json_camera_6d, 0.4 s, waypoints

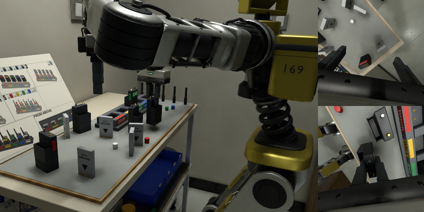R -23 -17 989, -5 96 28, -87 -18 46, 19. L -151 -57 672, -4 96 28, 18 28 -94, 110. Base. Camera 1180, 4 -96 -28
{"right": {"position": [-0.023, -0.017, 0.989], "rotation": [-0.492, 0.226, -0.841, -0.869, -0.178, 0.461], "gripper": 0.019}, "left": {"position": [-0.151, -0.057, 0.672], "rotation": [0.984, -0.013, 0.180, 0.176, 0.284, -0.943], "gripper": 0.110}, "base": [0.000, 0.000, 0.000]}

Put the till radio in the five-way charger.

{"right": {"position": [-0.009, -0.058, 1.072], "rotation": [-0.984, 0.012, -0.178, -0.173, -0.290, 0.941], "gripper": 0.000}, "left": {"position": [-0.151, -0.057, 0.672], "rotation": [0.985, -0.007, 0.172, 0.167, 0.280, -0.946], "gripper": 0.110}, "base": [0.000, 0.000, 0.000]}
